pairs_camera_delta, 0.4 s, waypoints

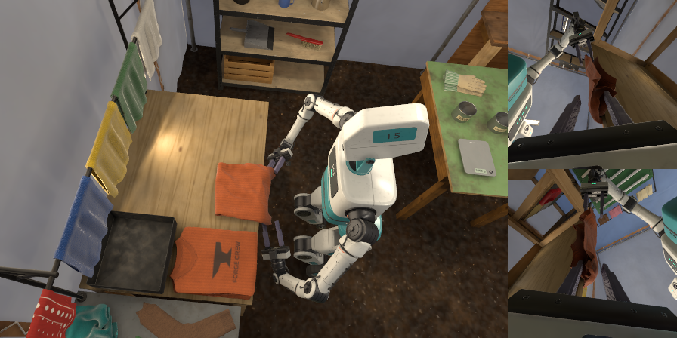R 89 15 1717, -36 58 -73, 78 -25 -58, 46. L 80 266 1630, -19 -98 1, -87 18 45, 57. Base. Camera 2304, 6 -45 -89

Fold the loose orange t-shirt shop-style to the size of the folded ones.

R: position x=-2 y=-1 z=-3 grip=-3 | L: position x=-6 y=-35 z=+0 rotation rx=-0.1 ry=+0.0 rz=+0.0 grip=-3 | base forward=+0 left=+0 turn_left=+0.0
